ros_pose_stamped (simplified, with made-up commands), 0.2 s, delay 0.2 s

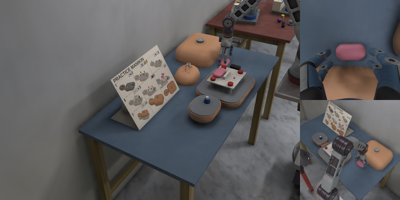R 785 68 51, 1 0 -100, -8 100 0, 93, tips 18 -55 146, 18 55 147, -18 55 147, -18 -55 147. Base. Camera 129 1859 1108, 47 -65 -60, -83 -55 -5
pose: {position: {x: 0.7847, y: 0.0676, z: 0.0509}, orientation: {x: -0.042, y: 0.999, z: 0.000, w: 0.005}}
gripper: {position: 0.0934}
thumb: {thumb_x: 0.0184, thumb_y: -0.0546, thumb_z: 0.1464}
index: {index_x: 0.0184, index_y: 0.0548, index_z: 0.1468}
middle: {middle_x: -0.0184, middle_y: 0.0548, middle_z: 0.1467}
ring: {ring_x: -0.0184, ring_y: -0.0551, ring_z: 0.1467}
base: {forward: 0.0000, left: 0.0000, turn_left: 0.000}

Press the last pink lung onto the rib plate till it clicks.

pose: {position: {x: 0.7832, y: 0.0708, z: 0.0211}, orientation: {x: -0.038, y: 0.999, z: 0.000, w: 0.005}}
gripper: {position: 0.0938}
thumb: {thumb_x: 0.0184, thumb_y: -0.0548, thumb_z: 0.1464}
index: {index_x: 0.0184, index_y: 0.0547, index_z: 0.1468}
middle: {middle_x: -0.0184, middle_y: 0.0552, middle_z: 0.1470}
ring: {ring_x: -0.0184, ring_y: -0.0557, ring_z: 0.1464}
